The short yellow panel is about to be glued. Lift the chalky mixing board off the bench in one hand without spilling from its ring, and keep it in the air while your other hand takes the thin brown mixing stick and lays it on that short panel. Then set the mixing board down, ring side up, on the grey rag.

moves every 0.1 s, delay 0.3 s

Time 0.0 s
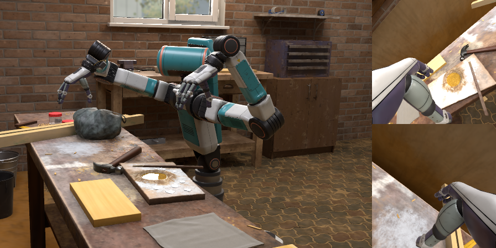C512 R390579726500600500409500458093t515490622i521603619m504605623r487605619l472601598e407559815 L507565640500600500591500542093t515510622i521397619m504395623r487394619l472398598e572583665

hold
Rm500499500
Ri498500500m500485501r500493502l500498501
Ri496500500m500461494r500464501l501481507
Ri495500500m501443477r501442485l504457503
Rm502450466r503440464l509440482
Rm502471471r504463462l509452467
Rm501489484r503485473
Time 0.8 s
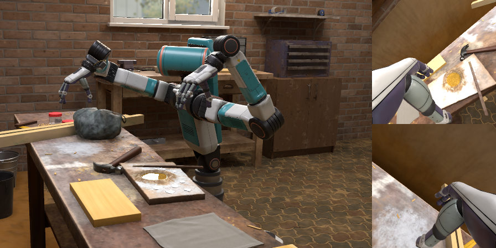C512 R390579726500600500409500458085t515490622i518603619m504577621r487582623l472590604e407559815 L507565640500600500591500542093t515510622i521397619m504395623r487394619l472398598e572583665

Rm501497494r501496488l502495487
Rr500499495l502499498
Rr500499497l501499497 L498502498
L493507494501500498500
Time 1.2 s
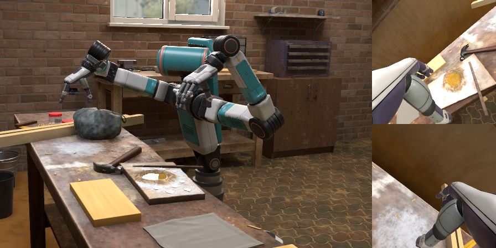C512 R390579726500600500409500458065t515490622i516603619m506537588r491532582l481533575e407559815 L507565640500600500591500542093t515510622i521397619m504395623r487394619l472398598e572583665

Rl501500498 L486514488501501497500e490501494
Rl501500499 L479520482501502496500e487502493
L474525478502501495500e484500492
L472528476502501494500e482497492
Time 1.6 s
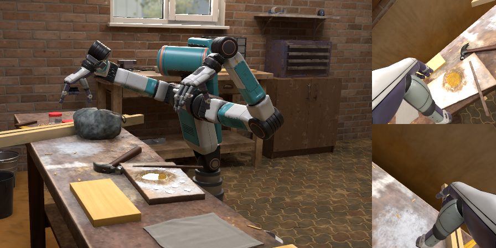C512 R390579726500600500409500458065t515490622i516603619m507537587r491531579l481532571e407559815 L505567638502600501591498541093t515510622i521397619m504395623r487394619l472398598e572583665

L471528475502502493500
L471528475502502494500
R501499501 L472529476501501494500
L474531477501501495500e480494495
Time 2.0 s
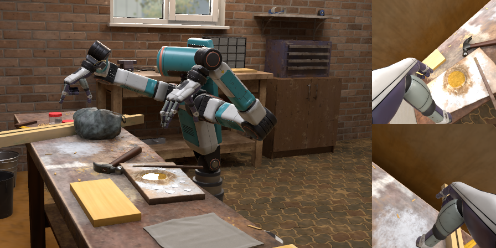C512 R390579726500600500409500458065t515490622i516603619m507537587r491531578l481532571e407559815 L494578628510599505591489539093t515510622i521397619m504395623r487394619l472398598e565583662

L477533480501501496500e485495496
L481536483501501497500
R500500500 L483537486500501497500
L485535487500501498500
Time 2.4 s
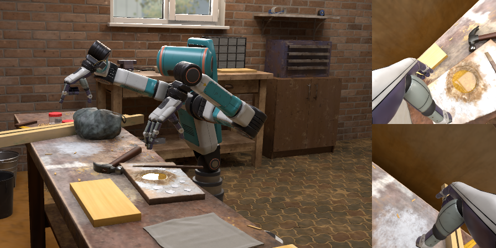C512 R390579726500600500409500458065t515490622i516603619m507537587r491531578l482532571e407559815 L483591617519598508591479536093t515510622i521397619m504395623r487394619l472398598e556581658

L488528490500500499500
L492520493500500499500
L496511497
hold
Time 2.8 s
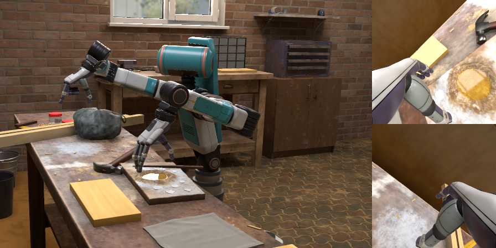C512 R390579726500600500409500458065t515490622i516603619m507537587r491531578l482532571e407559815 L476607610524597509590475534093t515510622i521397619m504395623r487394619l472398598e551580656

Re501500500 Le502493501
hold
L500498500
hold
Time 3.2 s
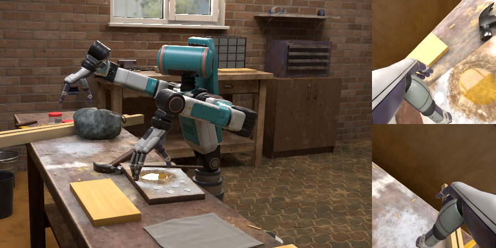C512 R390579726500600500409500458065t515490622i516603619m507537587r491531578l482532571e407559815 L475611609524597509590474534093t515510622i521397619m504395623r487394619l472398598e549581656

hold
L501503500
L501509500
L501516500
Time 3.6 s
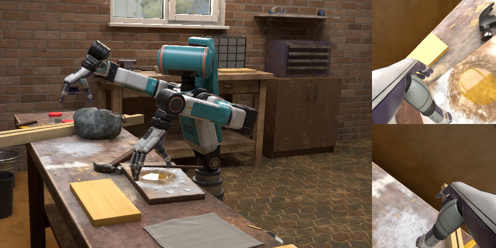C512 R390579726500600500409500458065t515490622i516603619m507537587r491531578l482532571e407559815 L475611609524597509590474534093t515510622i521397619m504395623r487394619l472398598e549579656

L500521500
L502519501
L506512502
L510504503500499500500
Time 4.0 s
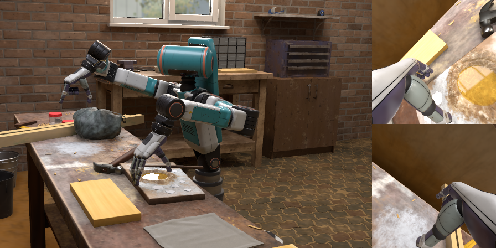C512 R390579726500600500409500458065t515490622i516603619m507537587r491531578l482532571e407559815 L475616609524597509590474534093t515510622i521397619m504395623r487394619l472398598e550580656

L513501504500497500500
L517500505500495500500
L520499506500493500500
L522499506501492500500i500503501e519511507
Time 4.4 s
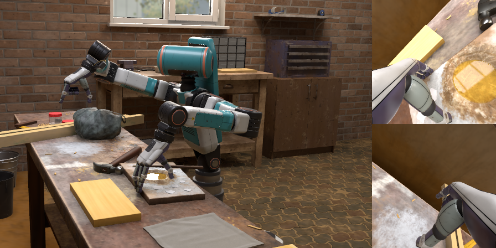C512 R390579726500600500409500458065t515490622i516603619m507537587r491531578l482532571e407559815 L477621610524597509590474535093t515510622i521395619m504394623r487394619l472398598e553582657

L522500506501492500500m500503501e518513507
L522500507500493499500e518512508
L522499508500493500500i500503501m500503501e518512509
L519499508500493500500
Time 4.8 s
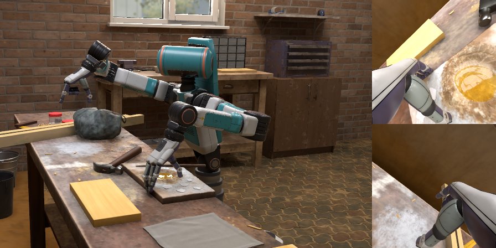C512 R390579726500600500409500458065t515490622i516603619m507537587r491531578l482532571e407559815 L485621612522597512586475545093t515510622i521395618m504393622r487393619l472398598e561585660

L514499506501494500500i500503501m500503500
L508495504
L503489501t500499500
L503482499502496501500t500496500i500501500m500501500r500504500l500502501
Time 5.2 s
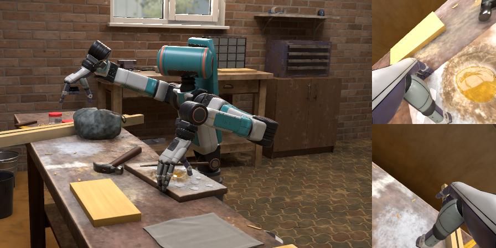C512 R390579726500600500409500458065t515490622i516603619m507537587r491531578l482532571e407559815 L494621616521597514581475554093t515510622i521396619m504395623r487394619l472398598e569591663

L506478497506492503500t500493500i500499500m500500501r500508500l500505503
L513479495512486506500t500490500m500499500r500510500l500507504
L520485494517479509500t500489500m500499500r500510500l500506503
L526490493521474511500t500489500r500510500l501507503
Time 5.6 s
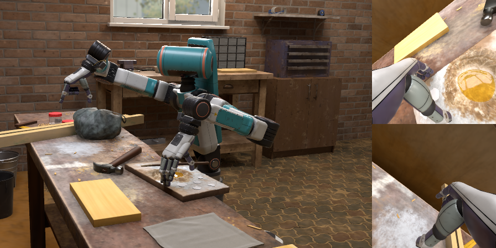C512 R390579726500600500409500458065t515490622i516603619m507537587r491531578l482532571e407559815 L496616616519597518578474557093t515507622i521398619m504396623r488397620l472400599e569591664

L529493493523472512500t500489500r500511500l501508503
L529494494523472512500t500490500r500511500l501509503
L529494495522472512500r500510500l500509503e517512511
L529496496522473512500t500495500r500504500l500504501
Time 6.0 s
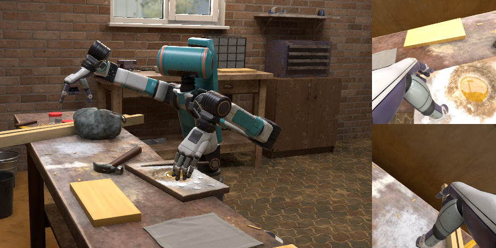C512 R390579726500600500409500458065t515490622i516603619m507537587r491531578l482532571e407559815 L504609615493589545561468573084t515494622i521397619m504395623r488410620l472408603e572593665

L530499498523473512500r500503500l500504501
L530504502523472512500t500498500l500503501
L530508506522472512500t500498500
L530510508522472512500t500502500i500501500m500501500r500487501l500493498
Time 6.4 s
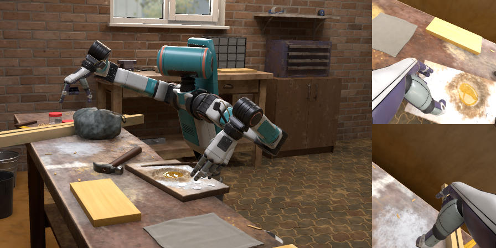C512 R390579726500600500409500458065t515490622i516603619m507537587r491531578l482532571e407559815 L515607614454566560536452580075t515486622i521397619m504395623r488420620l472417606e578599671

L530511509523472512500t500496499i500507502m500505500r500479500l500482494e523528533
L530512510523472512500t500508500i500501500m500502500r500503499l500498499e522527536
L529512511523473512500t500504500i500502501m500504500r500506499e520526539
L527513511523473512500t500501500i500503501m500506500l500508503
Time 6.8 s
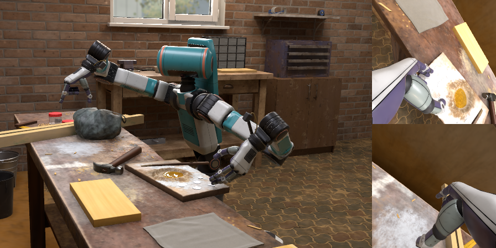C512 R390579726500600500409500458065t515490622i516603619m507537587r491531578l482532571e407559815 L527609617420534549515432572073t515485622i521397619m504396623r488414621l472416606e587612682

L525515510524472512500t500494500i500508502m498505499r500502499l500505502
L519519508524472512500i500508502m498504499r500504500l500504501
L510521507523472512500i499507501m500509500r500505500l500502500
L501523505522473512500i500509501m500510500r500504500l500502500
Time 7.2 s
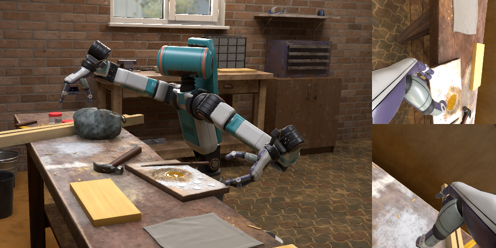C512 R390579726500600500409500458065t515490622i516603619m507537587r491531578l482532571e407559815 L538613621401504516505413549067t515487622i522404621m505406623r488416620l472416606e595623699

L496524503521475511500t500504500i500509501m500511500
L495520502517479509500t500504500i500507500m500505500
L497514502512485507500t500502500i500505500m500505500
L498508501507492504500t500498500i500504500
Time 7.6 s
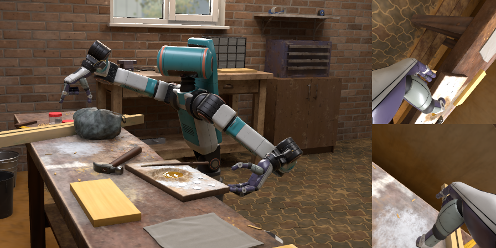C512 R390579726500600500409500458065t515490622i516603619m507537587r491531578l482532571e407559815 L541622622405485473509403521053t515482622i521414623m504415623r488421620l472420606e596633716

L499503500503497501500t500494499i500504500
L500500500t502476494i500514499m500507499
Lt500501500i500501500m500501500
Lt499505501i499500500l500502501
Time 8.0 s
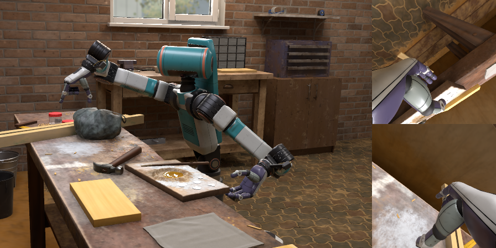C512 R390579726500600500409500458065t515490622i516603619m507537587r491531578l482532571e407559815 L540628622414482453516402509048t515484622i521421623m504422623r488422619l472420606e595638724

L498499499t499509502i500496500m500499500r500503500l501504501
L493499496i501500500r500501500l500505501
L487499493500501500500t500497500i500504500m500504500r500503500l500505501
L483499490t500496500i500504500m500504500r500505500
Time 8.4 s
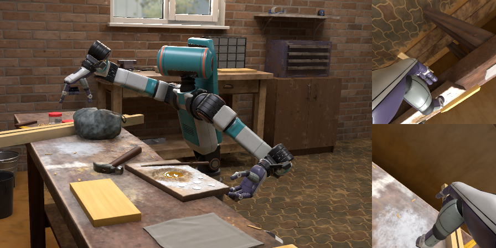C512 R390579726500600500409500458065t515490622i516603619m507537587r491531578l482532571e407559815 L540628622414483453515402508041t515480622i521425623m504424623r488422619l472421607e595638724

L481500490t500496500i500504500m500504500l500502500
L482500491t500499500i500501500m500499500r500504500
L486500494t501487497i500507499m500503499
L491499496t500500501i500501500m500501500
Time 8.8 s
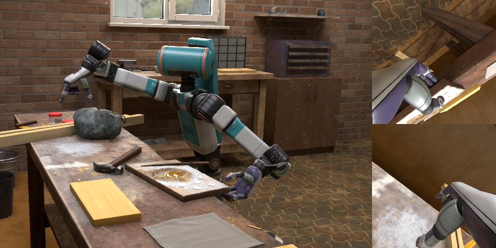C512 R390579726500600500409500458065t515490622i516603619m507537587r491531578l482532571e407559815 L534627618413483454515402508035t515478622i521428623m504427623r488426619l472427608e594638719

L495499498t500495499i500503500m500502500
Lt501483494i500510498m500506499
Lt500503500i500498500m500501500
Lt499506502i500497501m500500501r500502500l500503500
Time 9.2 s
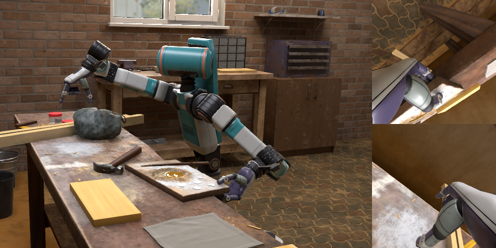C512 R390579726500600500409500458065t515490622i516603619m507537587r491531578l482532571e407559815 L529628615413483453515402508027t516472621i521432623m504429622r488429619l472427608e593638715

L500500500i500496501m500501501r500505500l500506500
Li500498500m500504500r500505500l500506500
Lm500505500r500505500l500506500
Lm500505500r500505500l500505500
